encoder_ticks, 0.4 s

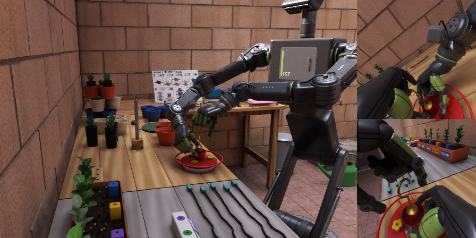R joints 53 39 -69 59 127 -45 -22, 565 -161 61, -26 66 -70, 93 38 1, 30, tips 16 16 124, 18 76 125, 6 45 63, -10 43 56, -22 42 51. L joints 71 4 -89 80 26 -53 66, 552 -158 145, 22 -18 -96, -84 46 -28, 43, tips 15 -7 124, 15 -86 126, 6 -44 74, -10 -40 66, -21 -39 59. Torso joints 430. Base. Camera 1415 611 469, -67 -70 -23, -72 69 0
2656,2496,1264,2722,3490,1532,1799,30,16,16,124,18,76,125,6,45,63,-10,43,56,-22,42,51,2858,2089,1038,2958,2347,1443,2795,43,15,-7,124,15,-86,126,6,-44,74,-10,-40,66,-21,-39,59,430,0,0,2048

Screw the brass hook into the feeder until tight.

2653,2494,1263,2721,3489,1534,1796,15,20,56,111,21,37,111,6,45,63,-10,43,56,-22,42,51,2858,2081,1028,2968,2312,1416,2805,43,15,-7,124,15,-86,126,6,-44,74,-10,-40,66,-21,-39,58,430,0,0,2048
